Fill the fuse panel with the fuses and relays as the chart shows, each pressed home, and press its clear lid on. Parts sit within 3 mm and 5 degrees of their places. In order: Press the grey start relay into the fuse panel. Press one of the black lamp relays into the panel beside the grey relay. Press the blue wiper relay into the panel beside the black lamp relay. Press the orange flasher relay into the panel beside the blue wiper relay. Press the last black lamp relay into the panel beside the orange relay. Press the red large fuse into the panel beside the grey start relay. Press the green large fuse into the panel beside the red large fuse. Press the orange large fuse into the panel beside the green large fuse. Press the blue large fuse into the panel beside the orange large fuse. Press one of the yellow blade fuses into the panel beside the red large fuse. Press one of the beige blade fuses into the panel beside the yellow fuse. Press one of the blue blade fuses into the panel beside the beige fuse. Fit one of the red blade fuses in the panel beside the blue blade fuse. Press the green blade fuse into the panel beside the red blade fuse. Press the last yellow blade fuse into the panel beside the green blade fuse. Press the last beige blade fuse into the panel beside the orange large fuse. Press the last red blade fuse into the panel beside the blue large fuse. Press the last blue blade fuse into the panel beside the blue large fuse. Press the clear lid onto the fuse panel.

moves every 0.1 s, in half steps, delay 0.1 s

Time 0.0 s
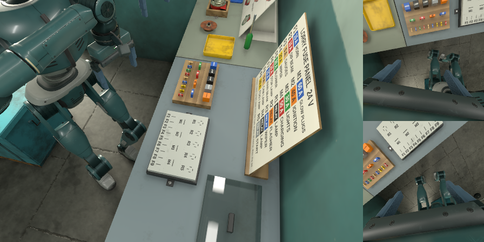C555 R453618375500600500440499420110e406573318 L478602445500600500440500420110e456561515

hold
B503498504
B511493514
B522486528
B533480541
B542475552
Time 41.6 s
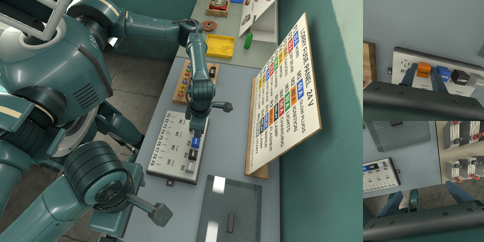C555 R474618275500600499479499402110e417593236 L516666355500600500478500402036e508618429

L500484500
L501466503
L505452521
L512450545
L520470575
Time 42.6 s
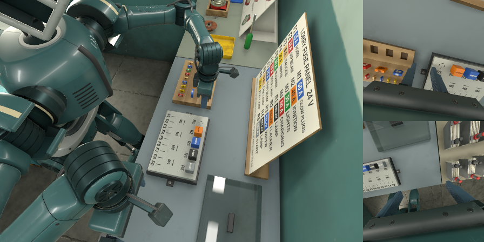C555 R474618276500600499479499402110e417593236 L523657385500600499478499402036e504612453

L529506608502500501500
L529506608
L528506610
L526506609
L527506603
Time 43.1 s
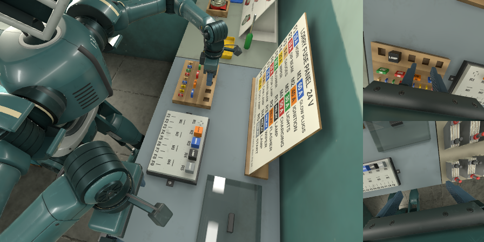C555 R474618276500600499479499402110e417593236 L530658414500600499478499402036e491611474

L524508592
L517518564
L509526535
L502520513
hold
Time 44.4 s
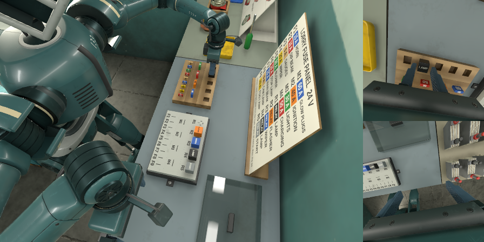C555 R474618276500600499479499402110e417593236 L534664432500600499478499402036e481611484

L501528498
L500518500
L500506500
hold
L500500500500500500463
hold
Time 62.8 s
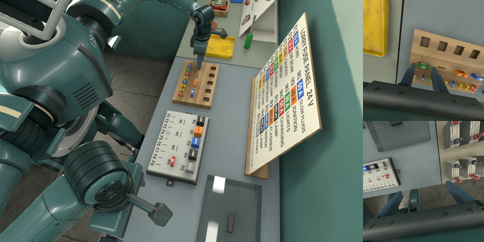C555 R474618276500600499479499402110e417592236 L521664444500600499478499402038e467607494

L501524498
L500516500
hold
hold
L500498500500500500461
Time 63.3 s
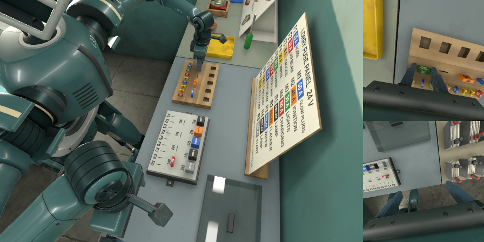C555 R474618276500600499479499402110e417592236 L521669444499600499478499402038e467608494

hold
hold
hold
L500498500
L500484500
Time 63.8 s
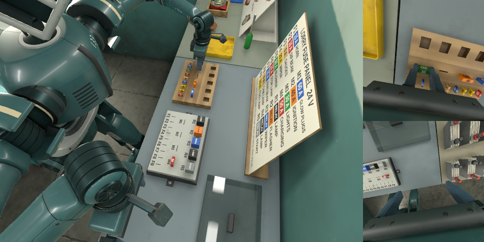C555 R474618276500600499479499402110e417592236 L521669444499600499478499402027e467608494

L501466498
L497448490
L494440475
L487458442
L478482409
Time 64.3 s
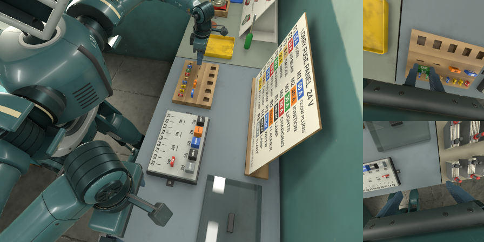C555 R474618276500600499479499402110e417592236 L520658440500600499478499402027e468606494

L472496394e561510460
L473498392
L473498392498500499500
L473498392
L474498391
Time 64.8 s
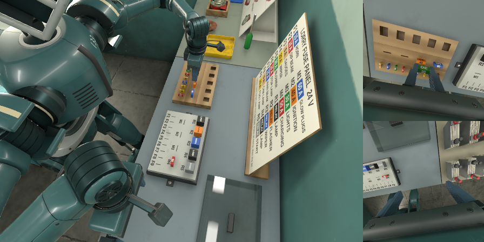C555 R474618276500600499479499402110e417593236 L514657412500600500478499402027e484610482

L472498390
L473498392
L473498392
L473498392e547504398
L472500394e539498397
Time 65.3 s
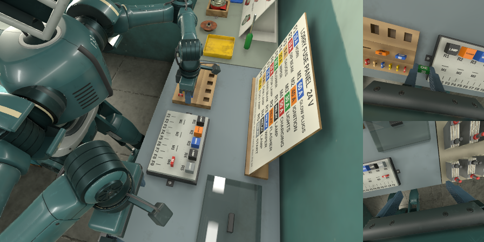C555 R474618276500600499479499402110e417593236 L507656383499600500478500402027e501614459

L471498392
L473498392
L473498392
L472500394
L474508406
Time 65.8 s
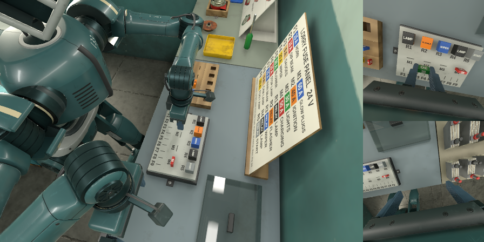C555 R474618276500600499479499402110e417593236 L500656354499600500478500402027e509613430

L479518422
L487528453
L496532482
L501522498
hold
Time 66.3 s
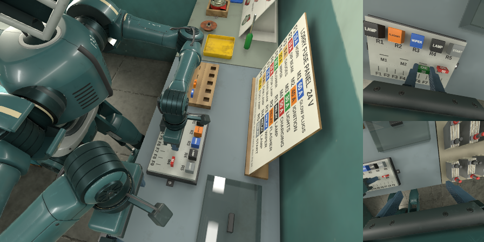C555 R474618276500600499479499402110e417593236 L497662340499600500478500402027e508615413

L500500500
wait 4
L500502500
L499506502
L499510502
L500512500
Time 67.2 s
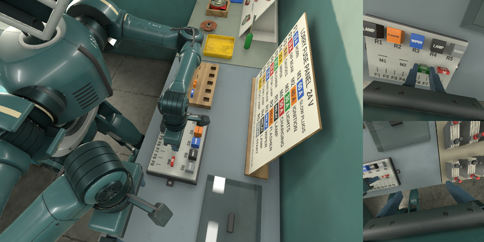C555 R474618276500600499479499402110e417593236 L497663341499600500478500402027e508616413

L500514500
L500516500
hold
hold
hold
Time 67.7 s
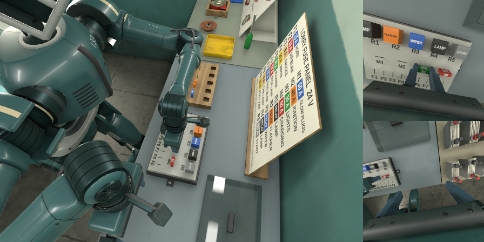C555 R474618276500600499479499402110e417593236 L497665340499600500478499402027e508617414

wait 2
L500524500
L500538500
L500536500
hold
L499532502
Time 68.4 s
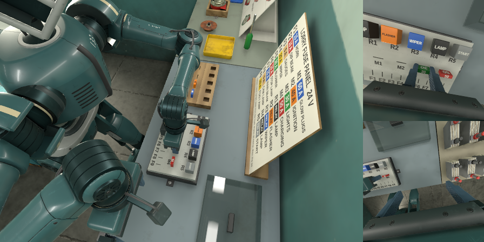C555 R473618276500600499479499402110e417592236 L497667340500600500478500402027e507618413

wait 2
L501516503
L501502503499500502511
L501498503
L499498502500500500500
hold
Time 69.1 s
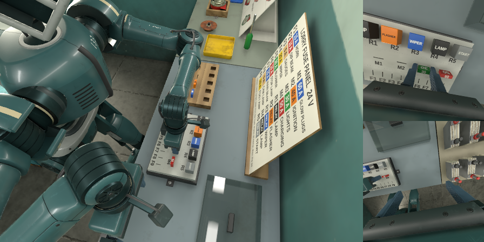C555 R474618275500600499479499402110e417593236 L497667341499600500478499402036e508618414

L501498498
L503484499
L502468505
L506458525
L513456552
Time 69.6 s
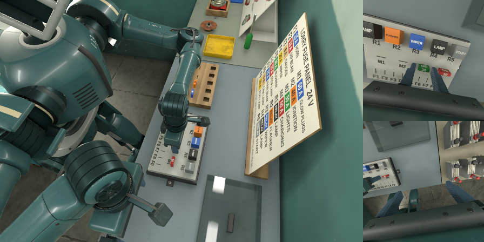C555 R474618276500600499479499402110e417593236 L497663341499600500478500402038e508616414

L520474580
L526494599
L527506608
L527506608
L527506608
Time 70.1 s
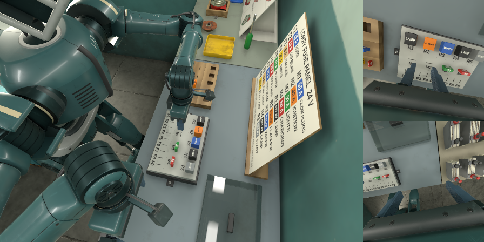C555 R474618276500600499479499402110e417593236 L502658362499600499478499402038e508613436

L527506608
L527506608
L527504608
L527504608
L528506606
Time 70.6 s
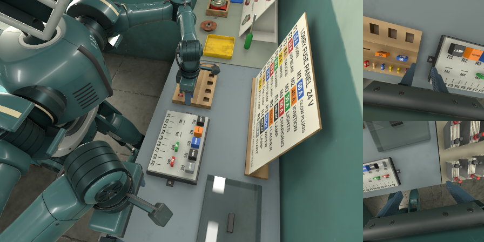C555 R474618276500600499479499402110e417593236 L509659391499600499478499402038e498613464

L527508603
L522510591
L516518563
L509524533
L504518512
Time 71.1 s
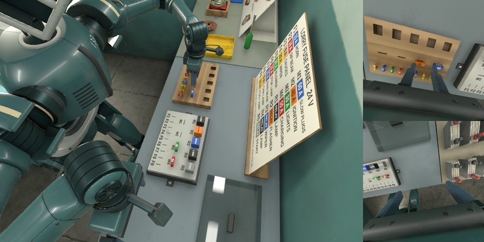C555 R474618276500600499479499402110e417593236 L514661415499600499478498402038e483610483

hold
L500502500
hold
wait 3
L500510500
L500520500
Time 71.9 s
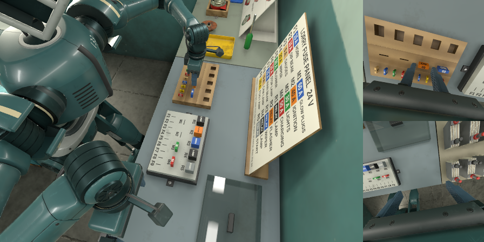C555 R474618276500600499479499402110e417593236 L515664417499600499478499402038e482611484

L498526499
L498524499
L500514500
hold
hold
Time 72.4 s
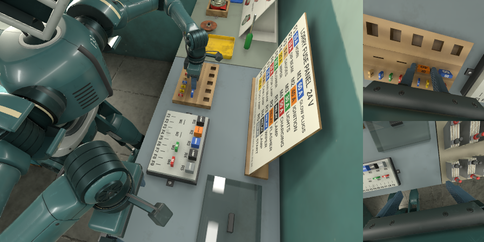C555 R474618276500600499479499402110e417593236 L515669417499600499478499402038e482613484

L500500500500500500461
hold
hold
hold
L500498500
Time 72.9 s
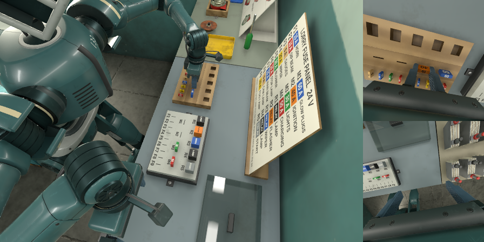C555 R474618276500600499479499402110e417593236 L515669417499600499478499402027e482613484

L500486500
L501470498
L501450498
L499440496
L493448468
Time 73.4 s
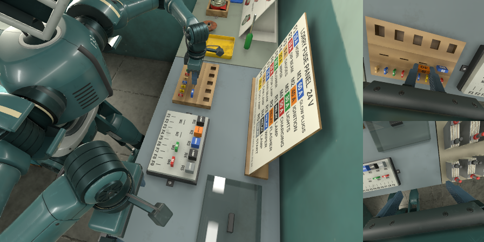C555 R474618276500600499479499402110e417593236 L515661417499600499478499402027e482611484

L484466437502500501500
L478486413
L476500402
L473506397
L473506397
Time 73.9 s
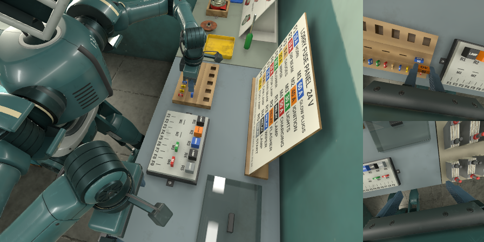C555 R474618276500600499479499402110e417593236 L510656397499600500478500402027e494611471

L475506399e546504413
L475506399498500499500
L473506399
L473506399
L477508405
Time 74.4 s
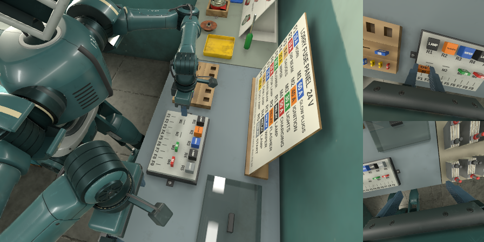C555 R474618276500600499479499402110e417593236 L504657370499600500478500402027e506614446

L479510416
L484518443
L491524471
L499518491
L501506498
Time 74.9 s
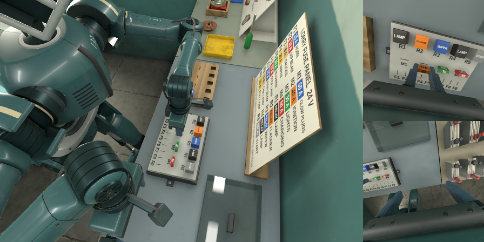C555 R474618276500600499479499402110e417593236 L500662354499600500478500402027e509616427

hold
hold
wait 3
L499504502
L499508502
L499510502
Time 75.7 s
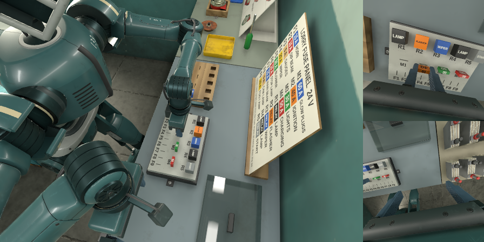C555 R474618276500600499479499402110e417593236 L500663354499600500478500402027e509616427

L500512500
L500514500
L500516500
hold
hold
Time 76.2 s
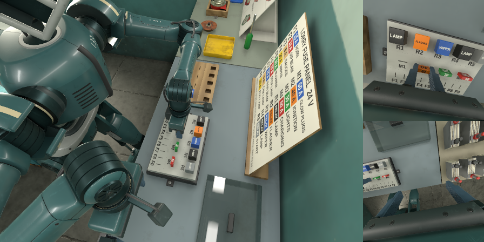C555 R474618276500600499479499402110e417593236 L500665354499600500478500402027e508618428

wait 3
L500524500
L500538500
L500534500
L500532500
hold
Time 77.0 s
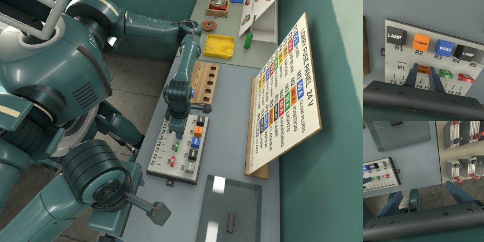C555 R473618276500600499479499402110e417592236 L500667354500600500478500402027e508618428

hold
hold
L500516500
L500502500500500500511
L500498500
L500498500500500500500
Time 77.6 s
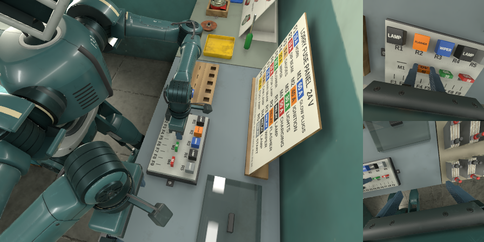C555 R474618275500600499479499402110e417593236 L500667354500600500478500402034e508618428

hold
L502496501
L502484501
L501470504
L505460521
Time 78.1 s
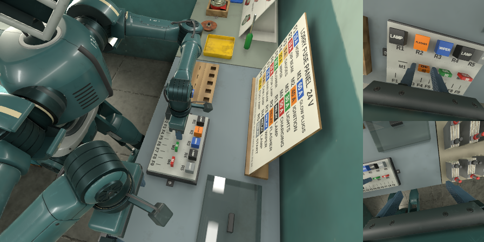C555 R474618276500600499479499402110e417593236 L500664354500600500478500402038e508618428

L510458542
L519474571
L524496592
L525506602
L525508602
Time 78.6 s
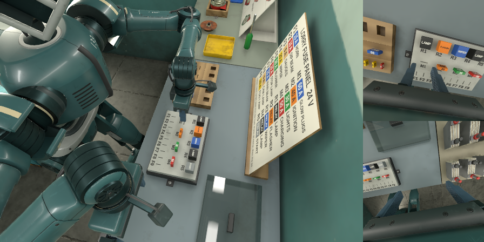C555 R474618276500600499479499402110e417593236 L504658371500600499478499402038e507614442

L525508601
L525510601
L525510596
L523512585
L516520557
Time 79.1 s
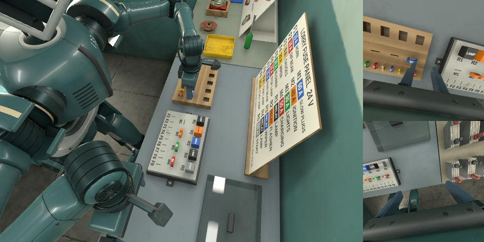C555 R474618276500600499479499402110e417593236 L510660397500600499478499402038e496613468

L506526530502500501500
L502518511
L501506503
hold
hold
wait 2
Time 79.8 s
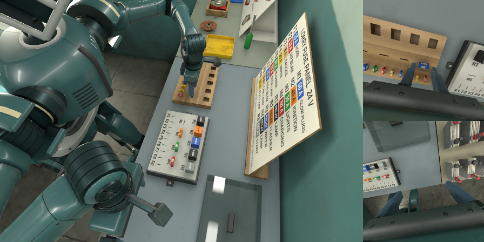C555 R474618276500600499479499402110e417593236 L511664403499600500478500402038e491613475

hold
L500510500
L500520500
L500526500
L501524498
L500516500
hold
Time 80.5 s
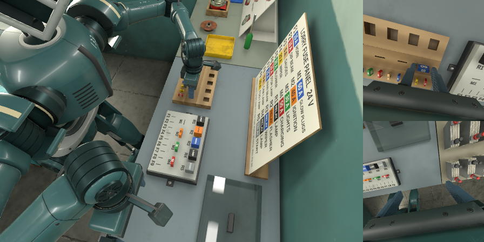C555 R474618276500600499479499402110e417593236 L512669403499600500478500402038e490615474

hold
L500498500500500500461
hold
hold
hold
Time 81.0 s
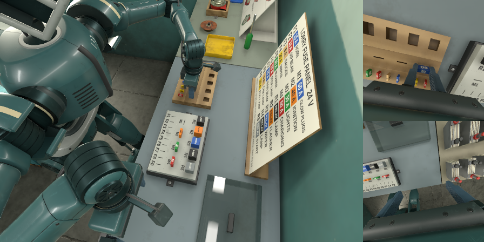C555 R474618276500600499479499402110e417593236 L511669403499600500478500402028e490615474

L500498500
L500486500
L501468498
L499450491
L496442477
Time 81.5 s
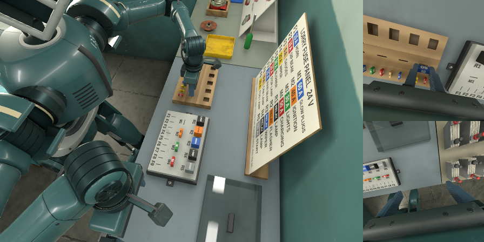C555 R474618276500600499479499402110e417593236 L511665403499600500478500402027e491614474

L486460446
L477484415
L475498398
L476502396
L474506401
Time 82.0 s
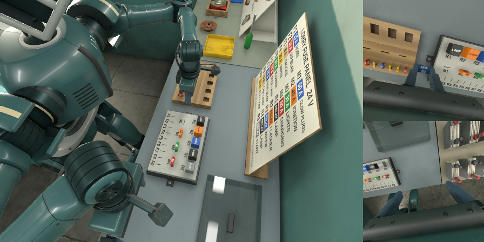C555 R474618275500600499479499402110e417593236 L507658384499600500478500402027e501613460

L476508415
L485516441
L492524469
L497518490
L499506497
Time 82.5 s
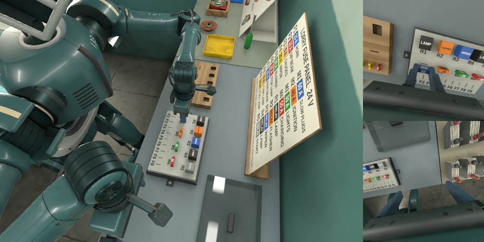C555 R474618276500600499479499402110e417593236 L503662368499600501478500402027e507616441

hold
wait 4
L502504501
L502508501
L500510500
L499512502
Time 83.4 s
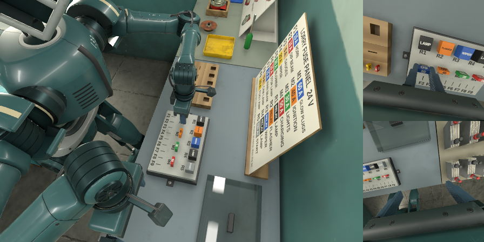C555 R474618276500600499479499402110e417593236 L503663368499600500478500402027e507617441

L499514502
L500516500
hold
L500508500
hold
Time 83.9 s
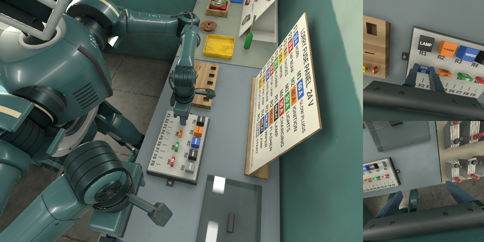C555 R474618276500600499479499402110e417593236 L503665368499600500478500402027e506618441

hold
hold
L500524500
L500538500
L500536500
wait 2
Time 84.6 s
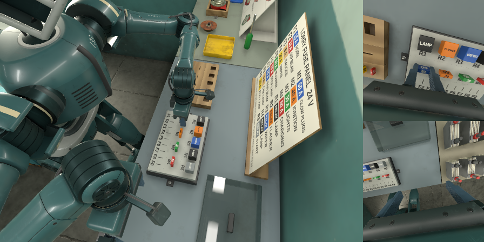C555 R473618276500600499479499402110e417592236 L503667368500600500478500402027e506619441

hold
hold
L500516500
L500502500501500503511
L500498500
hold
